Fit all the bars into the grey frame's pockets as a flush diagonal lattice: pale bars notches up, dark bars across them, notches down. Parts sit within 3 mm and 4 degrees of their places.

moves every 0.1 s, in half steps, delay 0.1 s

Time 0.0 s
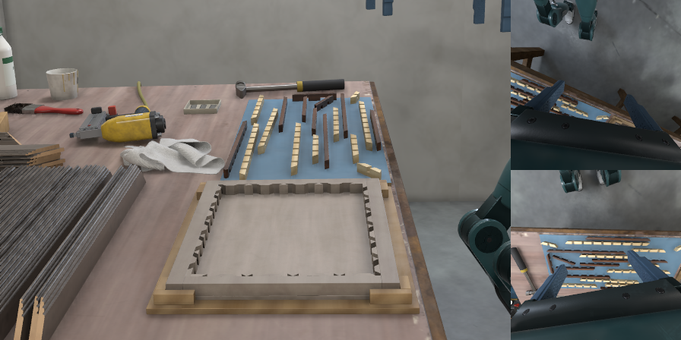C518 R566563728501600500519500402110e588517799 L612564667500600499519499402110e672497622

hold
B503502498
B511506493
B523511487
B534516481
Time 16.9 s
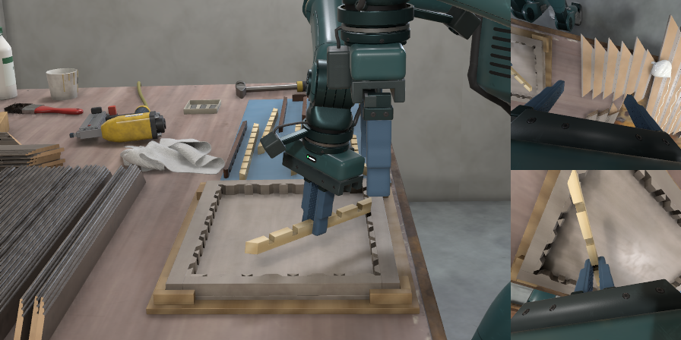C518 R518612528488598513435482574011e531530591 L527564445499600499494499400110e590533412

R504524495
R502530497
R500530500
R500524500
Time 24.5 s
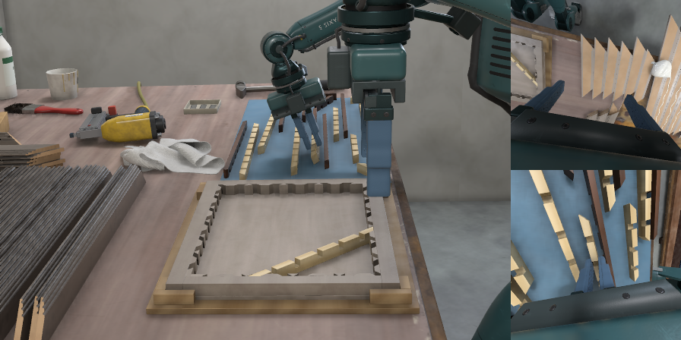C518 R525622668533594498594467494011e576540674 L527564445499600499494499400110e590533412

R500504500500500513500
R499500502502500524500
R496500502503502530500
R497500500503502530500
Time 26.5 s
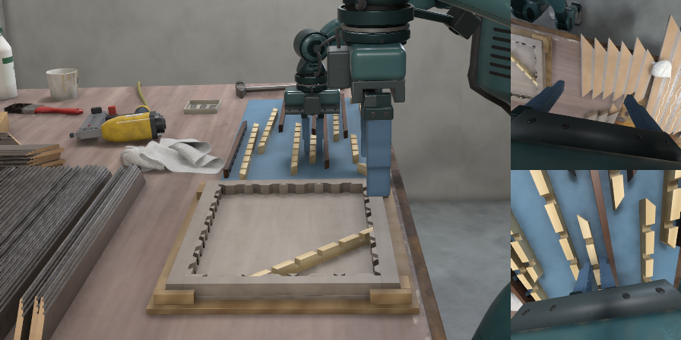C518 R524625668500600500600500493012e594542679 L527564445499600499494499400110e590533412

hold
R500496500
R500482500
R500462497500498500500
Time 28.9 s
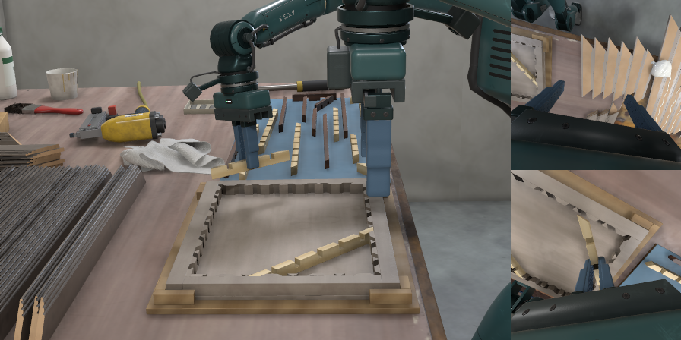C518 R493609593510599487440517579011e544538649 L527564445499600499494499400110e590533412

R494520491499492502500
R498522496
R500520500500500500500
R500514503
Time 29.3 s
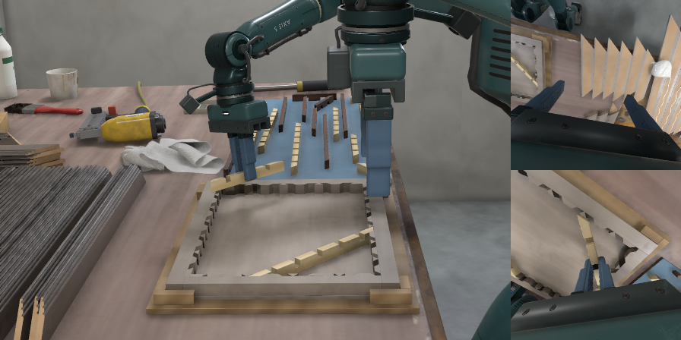C518 R492614591511599487436517575011e542540645 L527564445499600499494499400110e590533412

R499510502
R500506500
hold
hold
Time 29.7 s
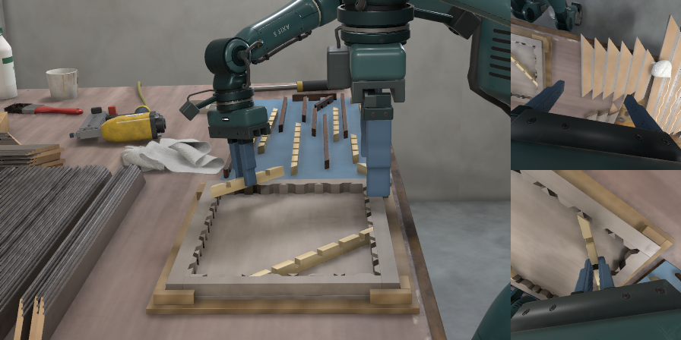C518 R492616591511599487436517575011e542542645 L527564445499600499494499400110e590533412

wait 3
R498510499
R495520496498498499500
R498520496
R498514499
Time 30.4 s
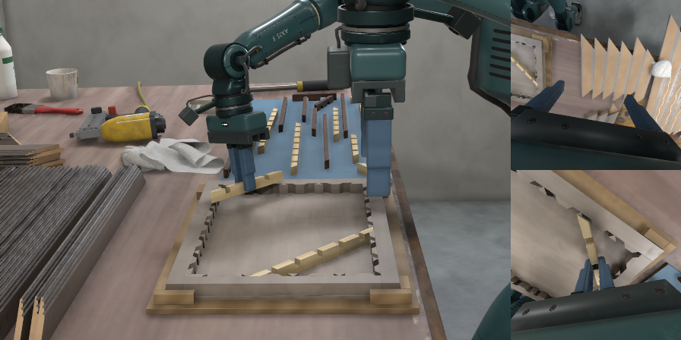C518 R492618590512598486435518574011e541543644 L527564445499600499494499400110e590533412

R499508502
R496506505
R496506505503502502500
R496504505506500505500
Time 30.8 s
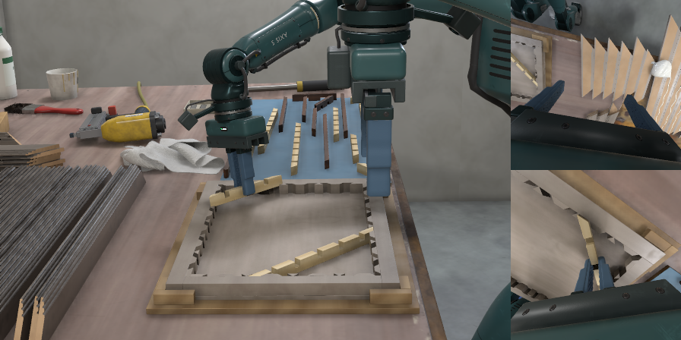C518 R491620591512598486435518574011e541544644 L527564445499600499494499400110e590533412

R496502505511500508500
R498506503514500511500e498484496
R499508502515500514500
R500512500513500512500
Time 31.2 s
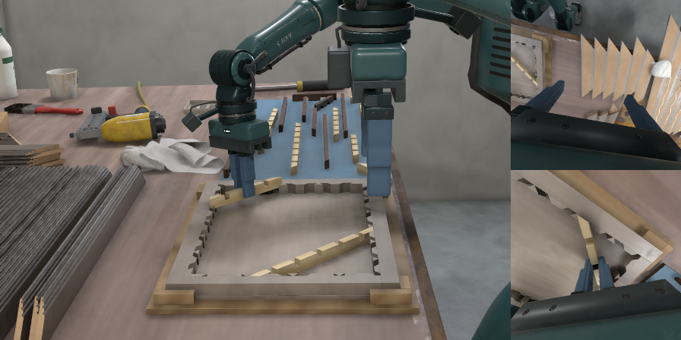C518 R491621591505600494434507575011e540542643 L527564445499600499494499400110e590533412

R500514500508500506500
R500512500
R500508500
R500504500
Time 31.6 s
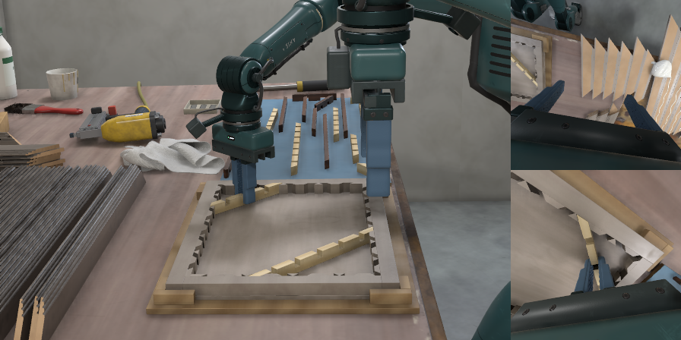C518 R491623591501600499434501575011e540542642 L527564445499600499494499400110e590533412

hold
hold
R500502500500500500510
R500502500500500500509
hold
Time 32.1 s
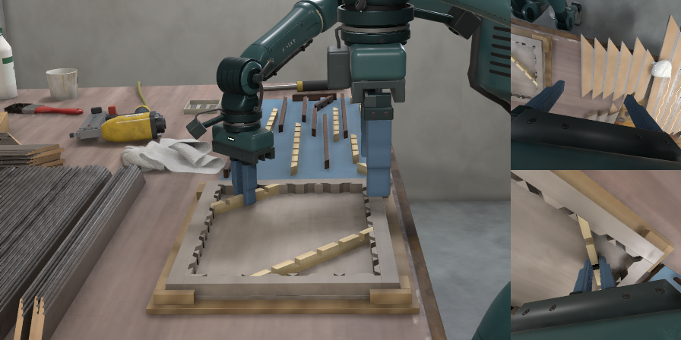C518 R491624591501600499434501575018e540542642 L527564445499600499494499400110e590533412

hold
R501490498
R501472498
R500448513500496500500
R499424537500490500500
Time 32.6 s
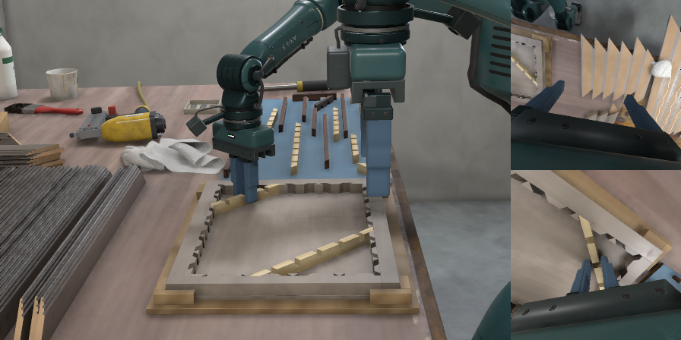C518 R492621591501600499434501575020e540541643 L527564445499600499494499400110e590533412

R501426568500480500500
R502452600500470500500e546472555
R502478620501464498500e552486557
R501492624501462498500
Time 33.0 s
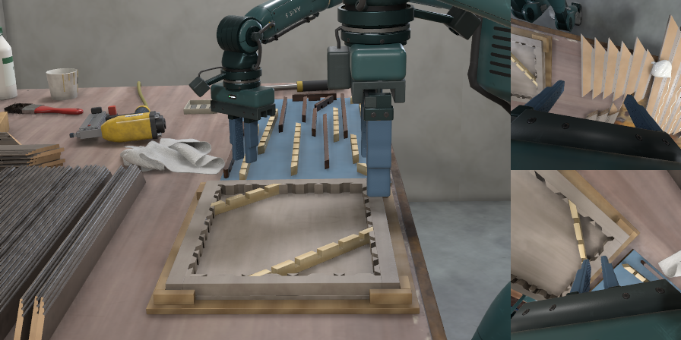C518 R491607608500600499422501562020e550533655 L527565445499600499494499400110e590533412

R500498626502462501500
R500500626502462501500
R502500627501462498500
R502500627501462498500
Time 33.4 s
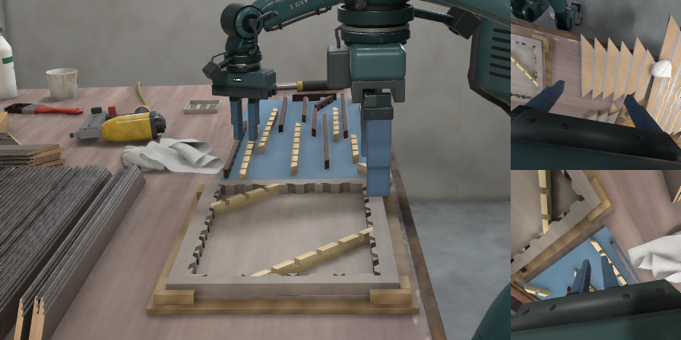C518 R491606632500600499409500541020e558535663 L527564445499600499494499400110e590533412

R500502618502462501500
R501504604502466501500
R501506581501474498500
R500506553501484498500
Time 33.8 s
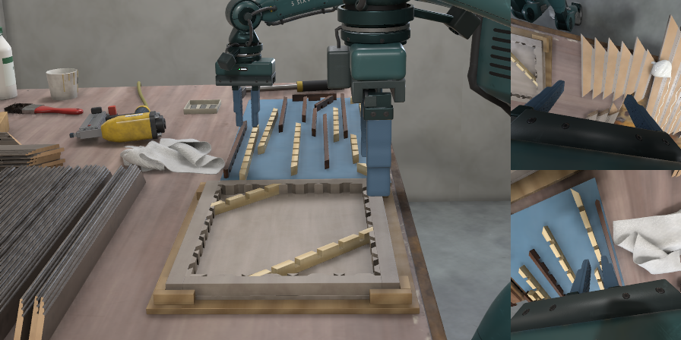C518 R491607658500600500401500515020e565538668 L527564445499600499494499400110e590533412

R498510526502492501500e500500500
R498518509e498498499
R500520500
R500516500
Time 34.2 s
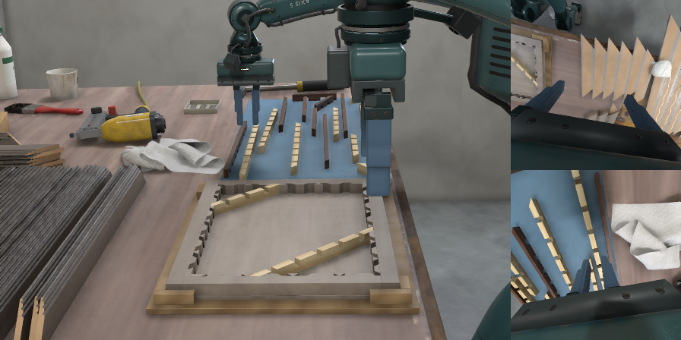C518 R491610665500600500400500507020e565539668 L527564445499600499494499400110e590533412

R500512500
hold
R500504500
R500502500
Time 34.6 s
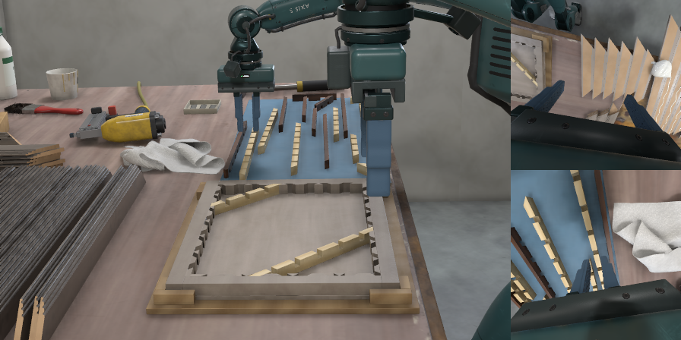C518 R491612665500600500400500507020e565539668 L527564445499600499494499400110e590533412

hold
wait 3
R500506497498498499500
R500516497
R500528497
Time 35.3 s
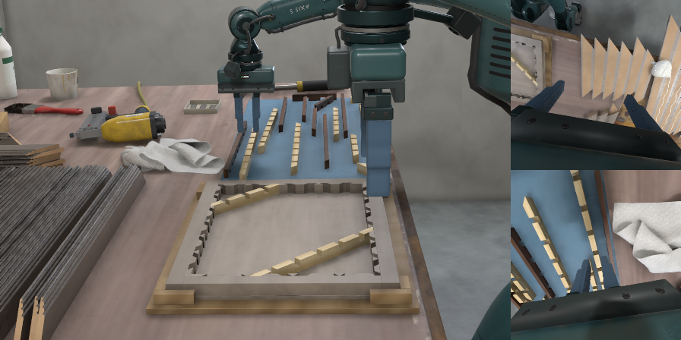C518 R491612665500600500400500507020e565540668 L527564445499600499494499400110e590533412

R500538500
R502544501
R500542500
R500530500
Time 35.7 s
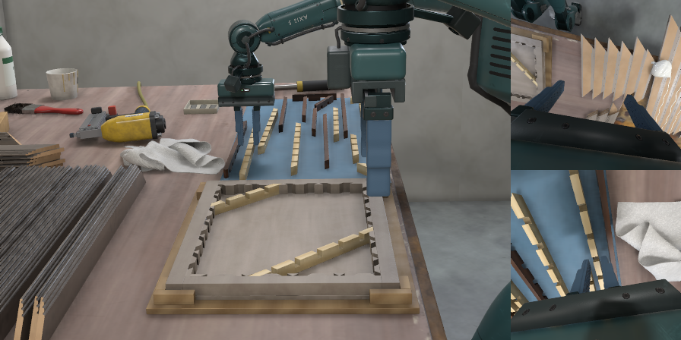C518 R491620665500600499400500506020e563543667 L527564445499600499494499400110e590533412

R500518500
R500508500
R500504500500500500480
hold
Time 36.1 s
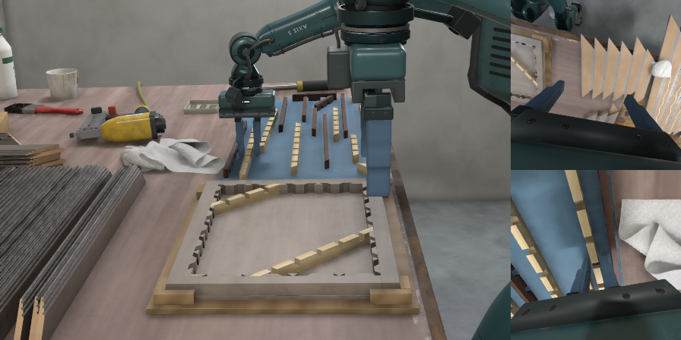C518 R491625665500600499400500506020e562545666 L527564445499600499494499400110e590533412

hold
hold
R500496500
R500482500
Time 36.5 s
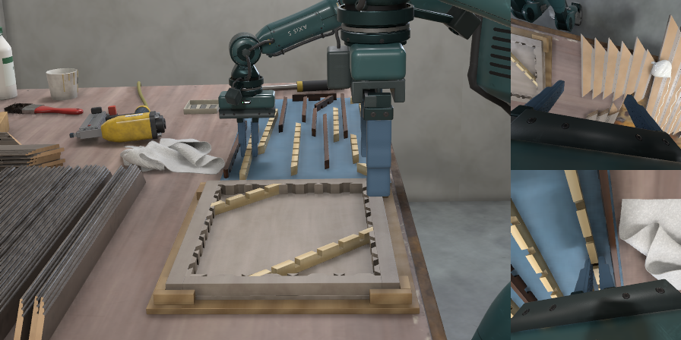C518 R491625665500600499400500506011e562545666 L527564445499600499494499400110e590533412

R500462497
R502436481499504502500
R504418458499508502500
R508434426500514503500
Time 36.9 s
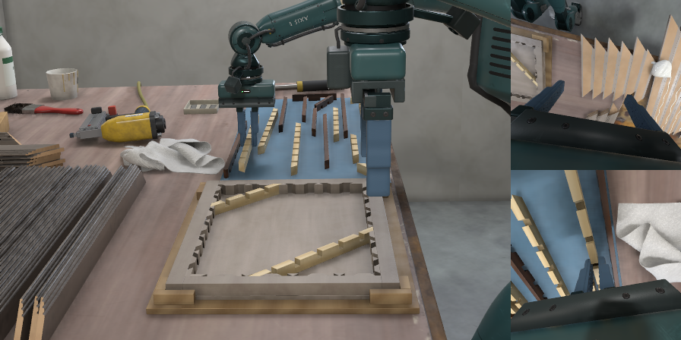C518 R491617663500600499400500507011e564542668 L527564445499600499494499400110e590533412

R509462399500520503500e501474498
R510482384500522503500
R511492380502522504500
R511498380501522506500
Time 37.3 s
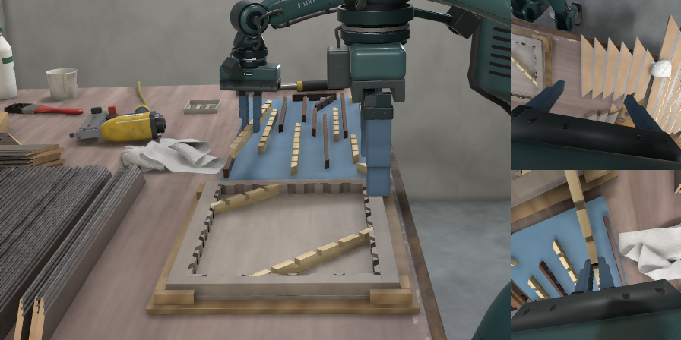C518 R494607640497600501403497523011e563536667 L527564445499600499494499400110e590533412

R511500380501522506500
R511500380501522506500e457488465
R511500380501522506500e449482454
R512500381501522506500
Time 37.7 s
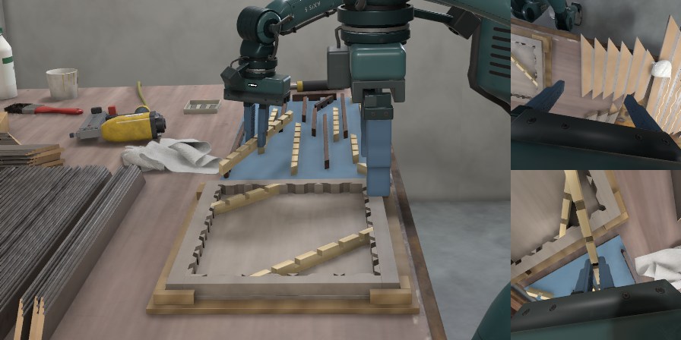C518 R496607617494600502407493536011e557534662 L527564445499600499494499400110e590533412

R512500381502524504500
R512500381500524503500
R511498380502522504500
R512500381502522504500
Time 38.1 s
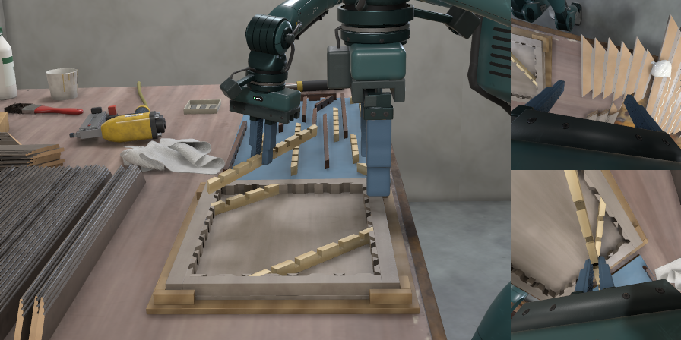C518 R499607588491599506416489554011e542532644 L527564445499600499494499400110e590533412

R512500381502522504500
R512500381501522506500e457494397
R513502384504522505500
R511506396502520504500
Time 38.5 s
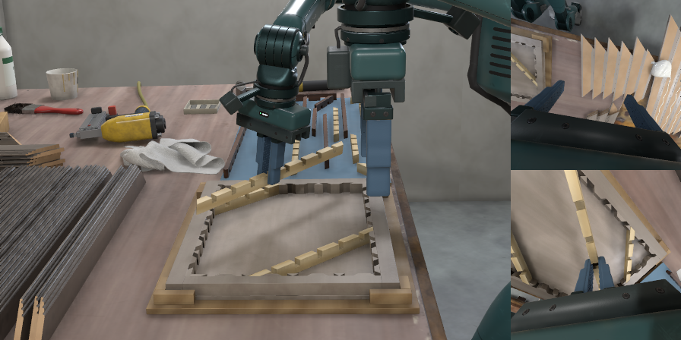C518 R502607562489599510427485566011e532531621 L527564445499600499494499400110e590533412

R511510410500516503500
R506514442500512503500
R504518468
R500520487500502500500
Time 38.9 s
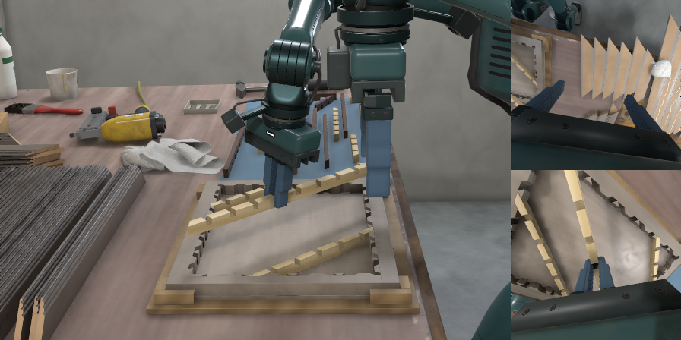C518 R504609546489599513434483574011e530533609 L527564445499600499494499400110e590533412

R500522497
R500518500
R499514502
R499508502
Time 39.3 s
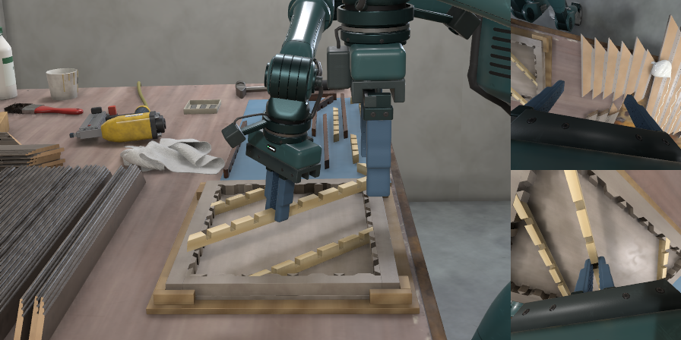C518 R504613544489599513435483574011e529536607 L527564445499600499494499400110e590533412

R500506500
hold
hold
hold
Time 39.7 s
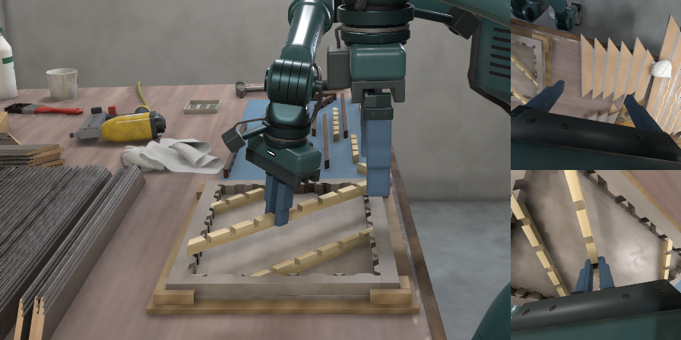C518 R504615544489599513435483574011e529537606 L527564445499600499494499400110e590533412

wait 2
R500514503
R499526504
R499526502
R500516500
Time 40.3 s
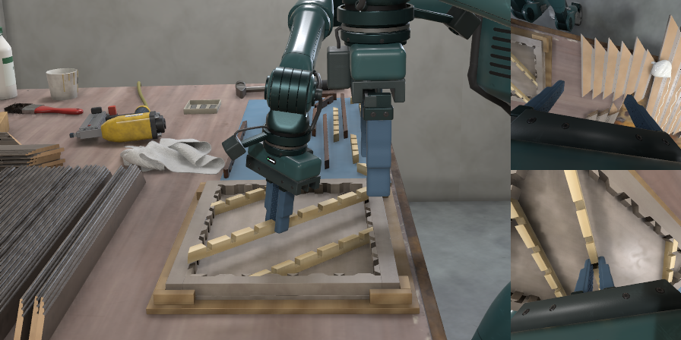C518 R504618545489599513435483574011e529538607 L527564445499600499494499400110e590533412

R503508500
R506508499498500499500
R505508494495498496500
R503508492492498494500
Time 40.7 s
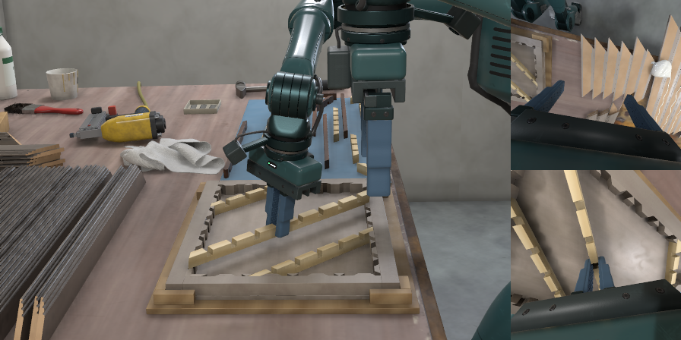C518 R505620544489599512435484574011e529539606 L527564445499600499494499400110e590533412

R502504494489500492500
R502506497487500490500
R501508498487500488500
R500512500487500488500
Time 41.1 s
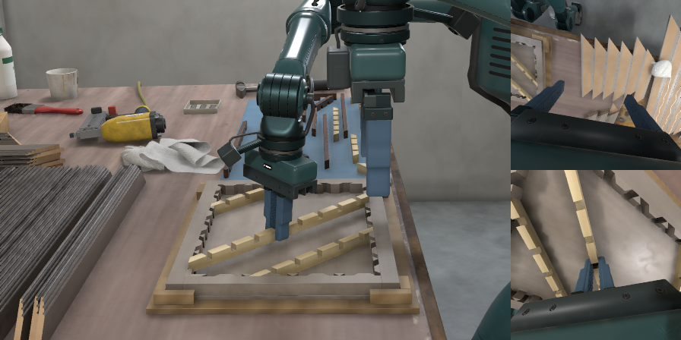C518 R504621544495600505434493575011e529542609 L527564445499600499494499400110e590533412

R500514500490500493500
R500514500497500498500
R500508500
hold
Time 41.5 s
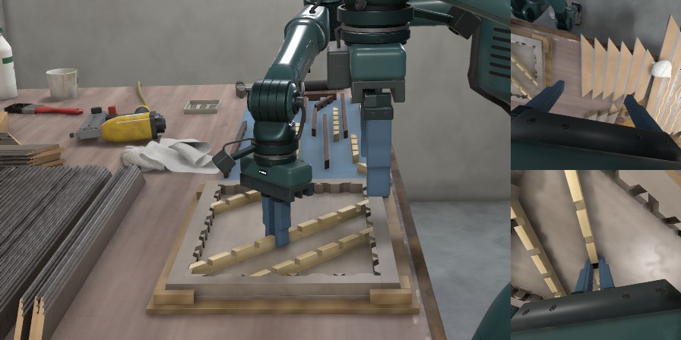C518 R504623544500600499434501575011e529545612 L527564445499600499494499400110e590533412

hold
R500502500500500500510
R500502500500500500509
hold
hold
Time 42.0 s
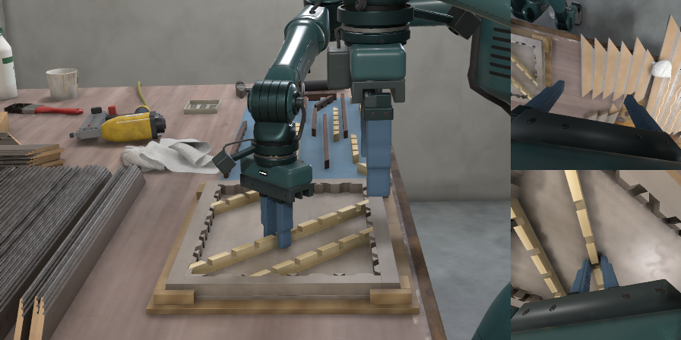C518 R505624544500600499434501575020e529545612 L527564445499600499494499400110e590533412

R500490500
R500474500
R503452512500498500500
R511430536500496497500
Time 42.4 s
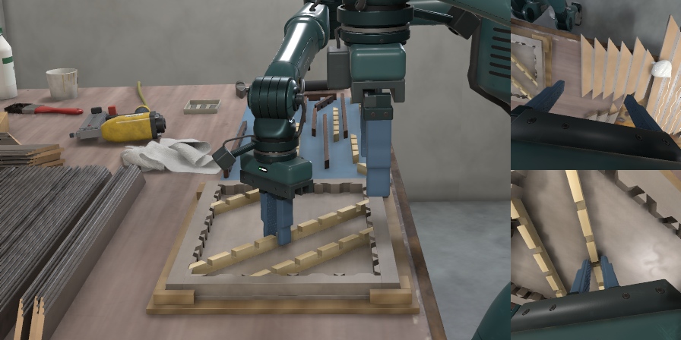C518 R504621544500600499434501575020e529544612 L527564445499600499494499400110e590533412

R519432565498492496500
R525456592496488495500
R531480609495486494500e541482611
R533492615495484494500
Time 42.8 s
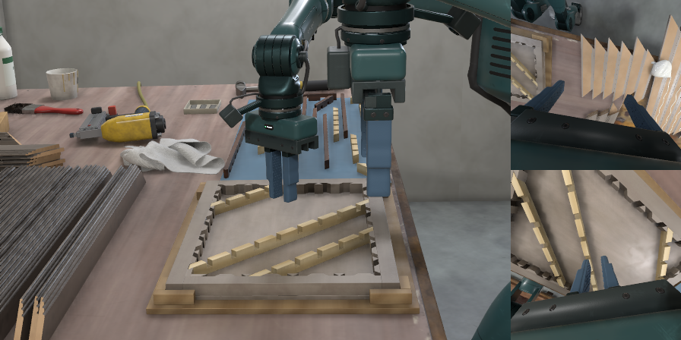C518 R508608557502600498430503571020e533537627 L527564445499600499494499400110e590533412

R534498617495484494500
R533502618496484492500
R533502618496484492500
R534502617498484493500
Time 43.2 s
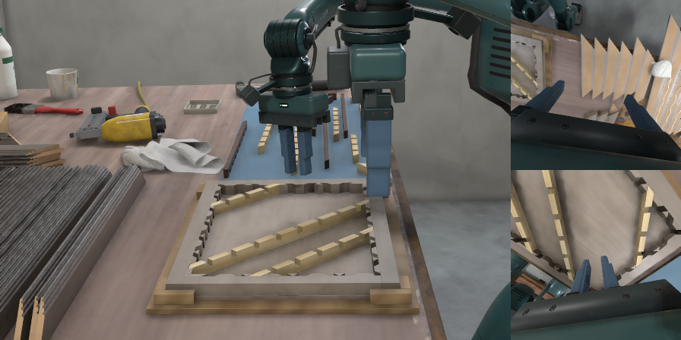C518 R516607585507600493421510561020e550537655 L527564445499600499494499400110e590533412

R534502617498484493500e583500573
R534500617498484493500
R534500617498486493500
R534500617498486493500
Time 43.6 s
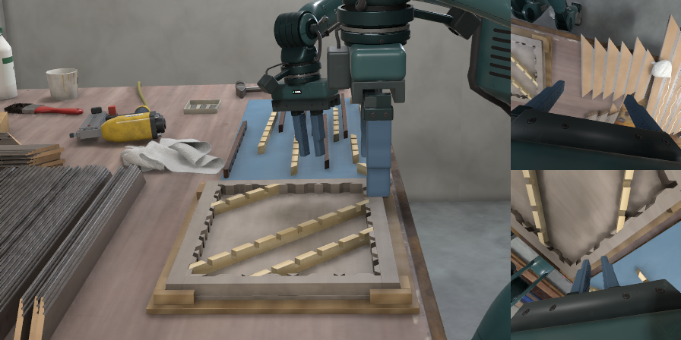C518 R522607607512599492416514552020e564537667 L527564445499600499494499400110e590533412

R533500615497484490500
R532500617497484490500
R533502618499484492500
R534500617498484493500
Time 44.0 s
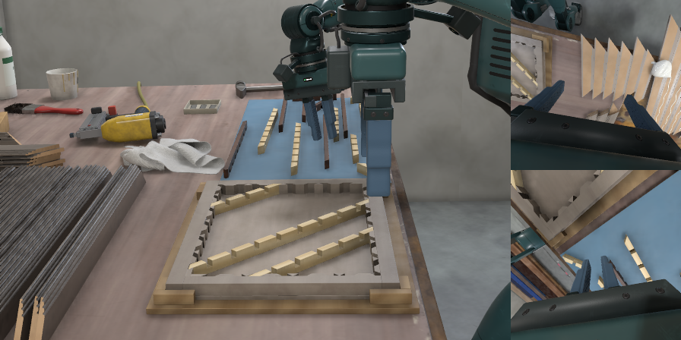C518 R529607633518598491411520542020e583540676 L527564445499600499494499400110e590533412

R533500615498484493500
R533500615499486492500
R534500617500486493500
R533500618500484493500
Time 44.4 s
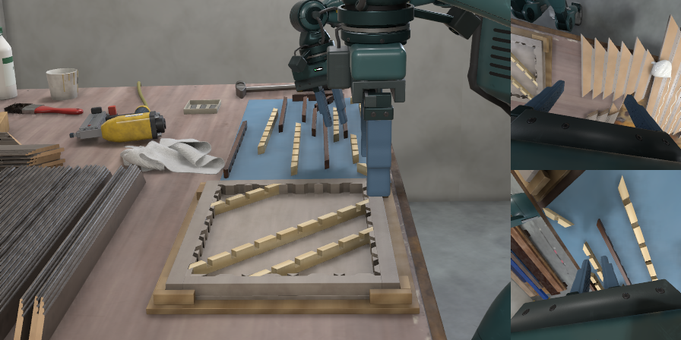C518 R536607658524597491408526531020e596542679 L527564445499600499494499400110e590533412

R533500618499484492500
R532500617499484492500
R532500617500484493500
R532500617500484493500
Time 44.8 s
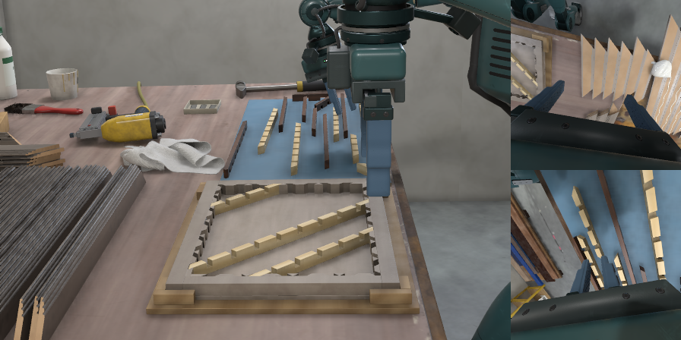C518 R545607687531595493407532518020e601543680 L527564445499600499494499400110e590533412

R529500610500484493500e486494499
R526502598502486494500e478492499
R519504577502490494500e478496499
R511506548501492496500e481500498
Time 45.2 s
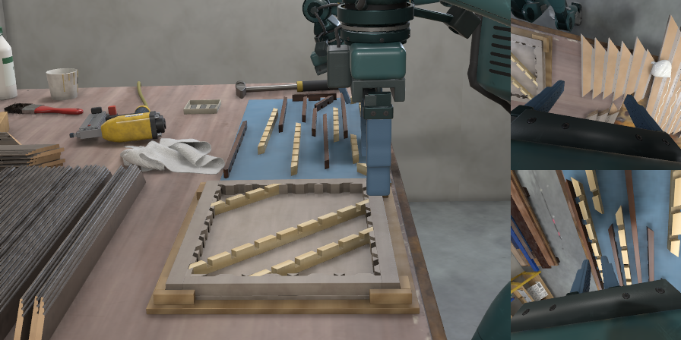C518 R551607708535593495407536509020e599543680 L527564445499600499494499400110e590533411

R502510527e488502499
R500518510e493502500
R499520502e497502500
R499516502e497502500
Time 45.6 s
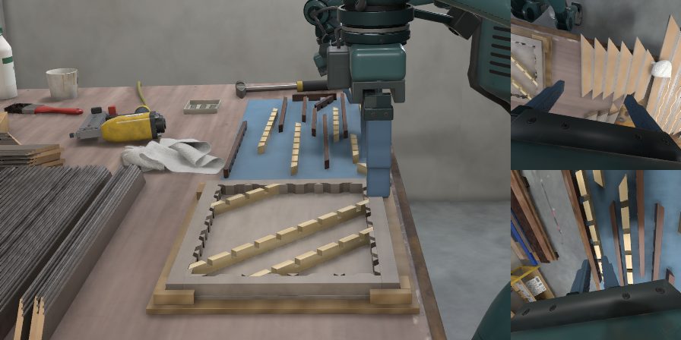C518 R552610715537593497407537506020e595543679 L527564445499600499494499400110e590533412

R497512500e496502499
Re497500500
R500504500
hold
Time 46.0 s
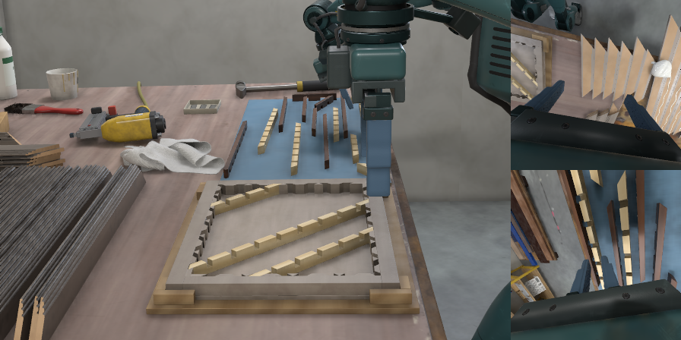C518 R552612715537593497407537506020e595543679 L527564445499600499494499400110e590533412

hold
hold
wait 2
R510506500
R520514500
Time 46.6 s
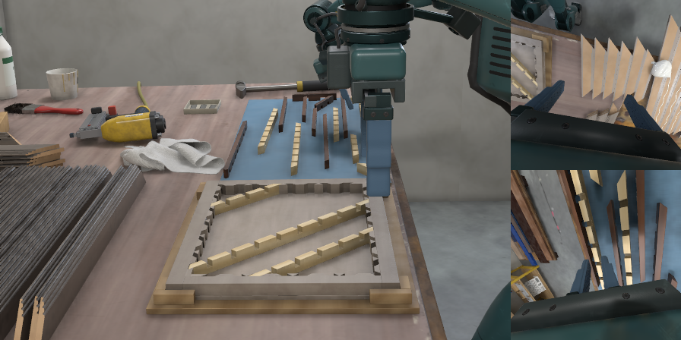C518 R552613715537593497407537506020e595543679 L527564445499600499494499400110e590533412

R519522502
R512528501
R504532501
R501532498
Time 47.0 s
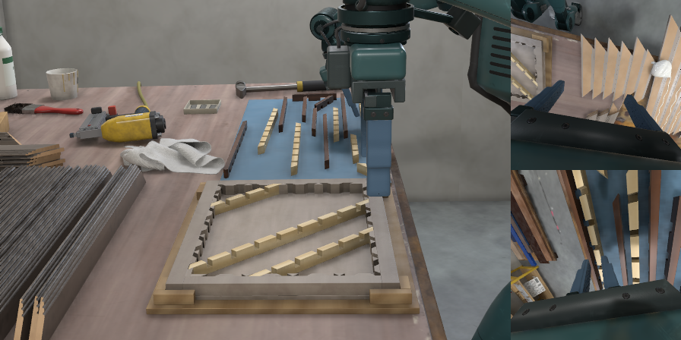C518 R556618715537593497407537506020e597544679 L527564445499600499494499400110e590533412

R500524500
R500516500
hold
R500502500
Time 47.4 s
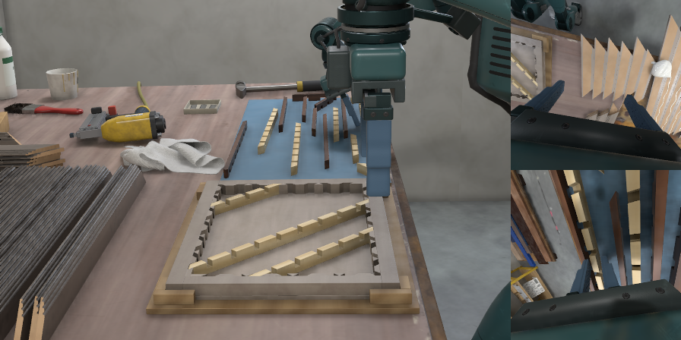C518 R556623715537593497407537506020e595545679 L527564445499600499494499400110e590533412

R499500502500498500480
hold
R500500500
hold
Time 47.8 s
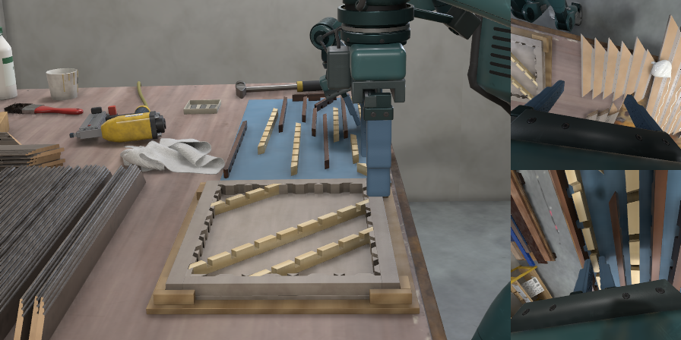C518 R556622715537593497407537506011e595545679 L527564445499600499494499400110e590533412

hold
hold
R497502500502500514500
R497500500504500528500
